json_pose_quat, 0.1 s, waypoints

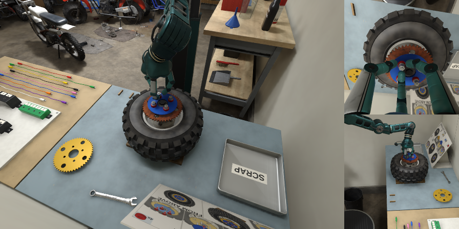R 592 36 219, 0 0 -100, 50 86 0, 23, tips 0 -20 153, 17 10 152, -17 10 152. Base. Camera 1006 174 615, -63 -13 -77, -22 98 1
{"arm": {"position": [0.592, 0.036, 0.219], "rotation": [0.001, 0.260, 0.966, -0.002], "gripper": 0.023, "thumb": [0.000, -0.020, 0.153], "index": [0.017, 0.010, 0.152], "middle": [-0.017, 0.010, 0.152]}, "base": [0.000, 0.000, 0.000]}

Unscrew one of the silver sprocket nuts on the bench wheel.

{"arm": {"rotation": [0.000, 0.262, 0.965, -0.001], "gripper": 0.024, "thumb": [0.000, -0.021, 0.152]}}
